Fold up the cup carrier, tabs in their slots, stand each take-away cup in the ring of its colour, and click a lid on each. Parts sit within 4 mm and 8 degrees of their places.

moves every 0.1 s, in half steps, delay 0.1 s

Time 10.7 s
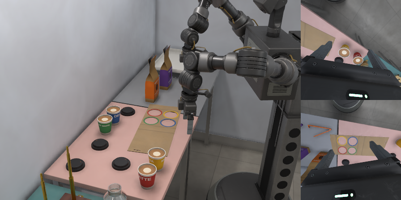C528 R552690677500600500505500400110e580584725 L543702574500600500506500400110e593615541

hold
B495500500
B483500500
B468500500
B456500500
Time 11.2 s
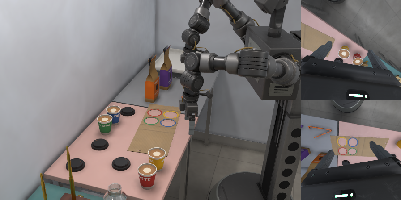C528 R555691677501600500505500400110e583584725 L547702574501600500505500400110e596615542

B448500500
B445500500
B448500500
B457500500
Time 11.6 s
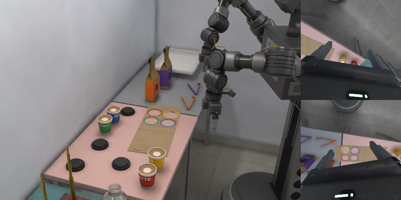C528 R580689679500600500506500400110e604584726 L572701576500600500505500400110e617615543

B470500500
B486500501
B498500505
B503500515
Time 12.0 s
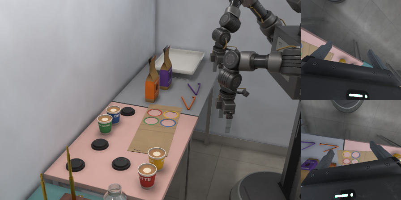C528 R591689679499600500506500400110e617584727 L583701576499600500506500400110e632615543

B504500528
L503500495 B505500540
R506496495 B505500550
B506500559
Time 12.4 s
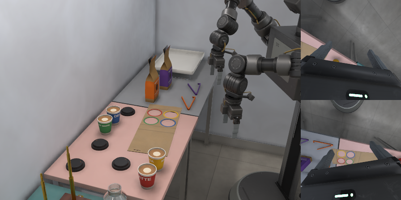C528 R588690665500600500517500401110e610584716 L592701562500600500517500401110e645615535

R501500498 L501500498 B507500566
B508500572
B508500575
L503500500 B508501576
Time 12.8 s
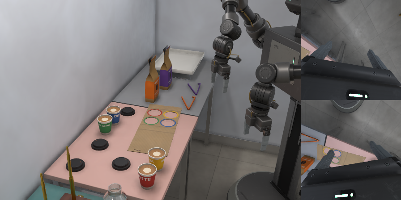C528 R589690644500600500535500406110e602584701 L611702543500600500535500406110e665615527

R503498500 B508501576
B508500572
B508500567
B507500561
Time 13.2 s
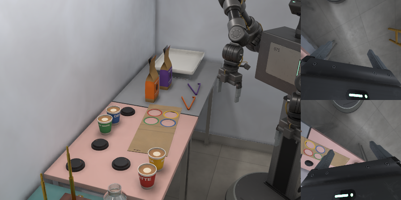C528 R595690618500600500555500417110e595584676 L640702525500600500555500417110e696615522

B506500552
L499498502 B504500541
R500500503 B503500529
L498498503 B502500517
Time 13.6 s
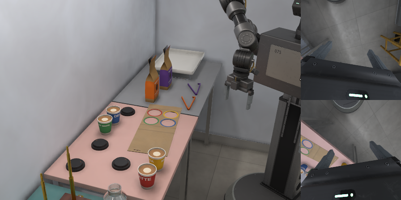C528 R602690602500600500567500426110e594584658 L661702516500600500567501426110e718615522

R497500505 L495498504 B502500504
B507500489
B515500472
R493502500 L493502500 B524499456
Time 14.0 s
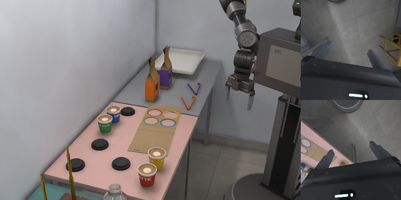C528 R599689602499600500566500424110e591584657 L656701516499600500565501424110e714615520

B532498444
R490504500 B537498437
L492500501 B538498435
B538498434
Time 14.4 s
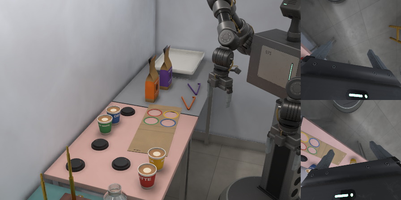C528 R575690611500600500550500414110e578584667 L614702516500600500550500414110e673615509

B535498438
B529498448
L503498500 B522499462
B513499479
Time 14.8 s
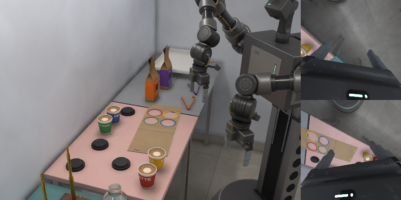C528 R556690624500600500536500407110e569584678 L579702523500600500536500407110e637615507

R508496499 L510498497
L512498496
R508496499
hold
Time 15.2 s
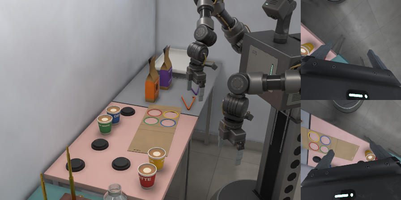C528 R557689624500600500535500406110e568584678 L579701523500600500535500406110e635615506

hold
hold
hold
hold
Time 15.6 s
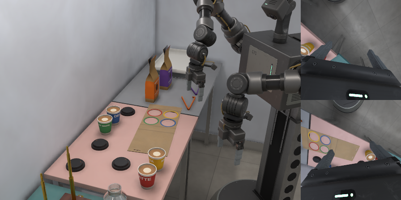C528 R556690624500600500535500406110e568584678 L578702523500600500535500406110e635615507

hold
hold
R496508517500514500460 L485510518499512504470
R494518533500532500460 L469522537500526510500
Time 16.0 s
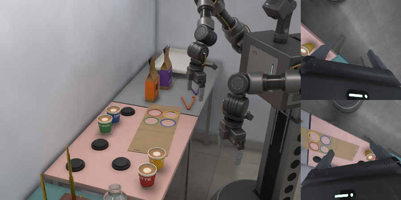C528 R556690625500600500534500406110e568584678 L578702523499600500534500406110e635615507

R492530553500550500460e460520543 L453534557500542517500
R491536569500566500460e445534561 L440542575501552523500
R489540578500574500460e437546573 L438546588503554527500
R488542580500574500460e444546573 L439544594506552529500
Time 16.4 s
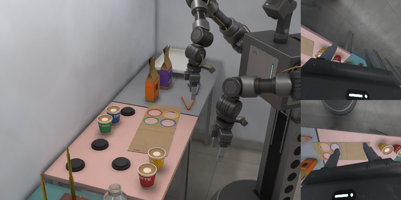C528 R554697637500600500492500400069e560588687 L567710537486599503501503400080e629619508

R490542576500572500462e448550574 L443540595508548530500
R491540575500574500500e458548571 L448540595508546530500
R491540575500574500500e462550571 L450536599510542531500
R489542578500574500500e468554573 L454534604511536532500
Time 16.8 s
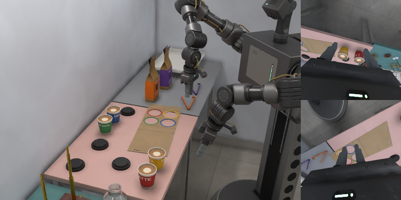C528 R552706653500600500441500419024e549599703 L555719557469594516465504406080e621627510

R488542577500574500500e475552573 L457530607513532534500
R489540575500574500500e479560575 L457526607514528536500
R490540576500576500500 L458524608514522536500
R490542576501574498500e491558579 L460522609515516535500e466574520
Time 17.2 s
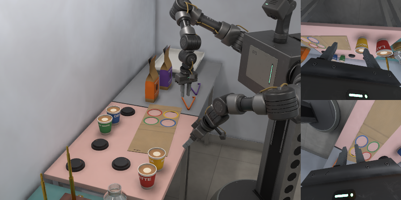C528 R550715670500600499407500463024e543611720 L546725580452582532444501417080e614639512

R490542576501574498500e497558581 L460520609516510536500e464580526
R490542576502574501500e504556578 L458518608516500536500e466590535
R490540576502574501500e509562582 L460522602514488532500e461598546
R490540576502574501500e517560583 L459530596513476526500e457600565
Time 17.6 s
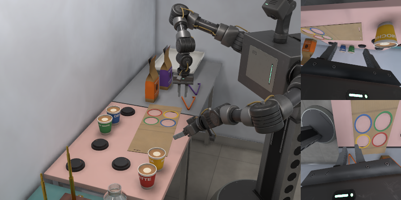C528 R547725689500600500403500525024e543627742 L536731606433562542443494418080e604661521

R489540578500574500500e525548579 L462546586510462510500
R489542575500574500500e530538572 L471564573506452495500
R489542575500572500500e533536567 L485562553503456485500
R490540576500574500500e539546569 L495554531501466481500
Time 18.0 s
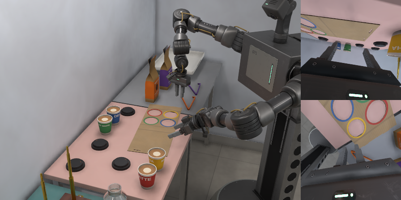C528 R545734705500600500431501572024e549637759 L530743621424561523470499405080e593678541

R491538575502574501500e542550569 L500528510499480487500
R491540575502574501500
R490540574500572500500 L501500498
R488538572500570500500
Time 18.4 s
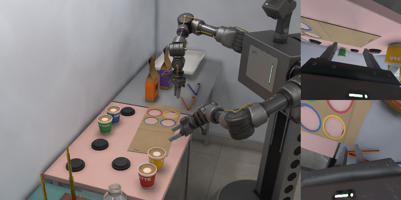C528 R543742720500600500473500596024e557644770 L530746623426565516478500402080e591681547

R493532559502556501500e537532538
R496522541502540501500
R498510520500520500500
R498502503500506500500
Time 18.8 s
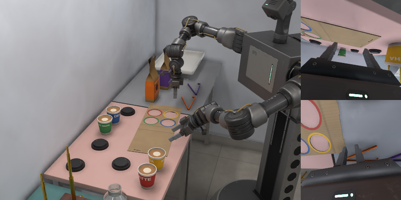C528 R541748731500600500512500599024e565651779 L530746623426565517478500402080e591682547

hold
R500498500
hold
hold
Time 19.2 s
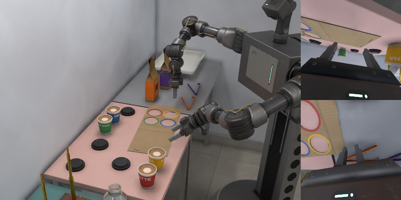C528 R541748731500600500512500599024e565651779 L530746623426565517478500402080e591682547

L500500500
hold
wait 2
R500526497 L492522501
R500550497 L484544501
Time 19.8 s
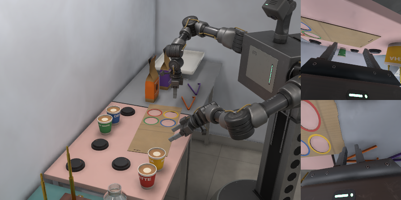C528 R541750731500600500512500599024e565651778 L529748623426565517478500402080e591683547

R500560497 L480554501
R497556498e491532489 L480550501
R500542500 L487538501
R503524500 L497526500
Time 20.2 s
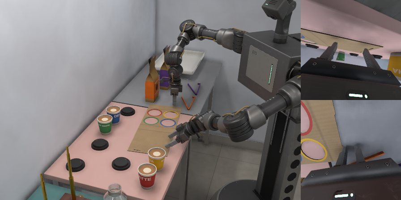C528 R541761731501600500512500599024e562656776 L525758623426565516478500402080e592686550

R503510500 L502518501502500501500
L500518500
R503508500500500500500 L500520500
L501520498
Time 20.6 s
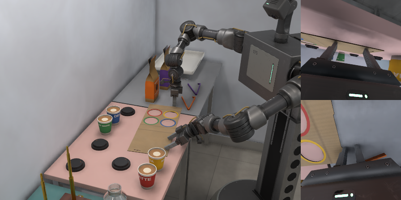C528 R541762731499600500512500599024e562658776 L525759624424563517478500402080e592688551

hold
hold
R500504493 L501522496
R500500490
R500500490 L502524497
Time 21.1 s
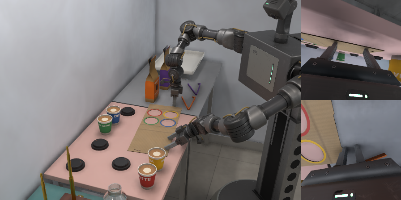C528 R541762731499600500512500599023e562658776 L525759624424563517478500402080e592688551

R499496492500500500500
R499482492501502513500
R497462490503504527500
R496442488502508528500
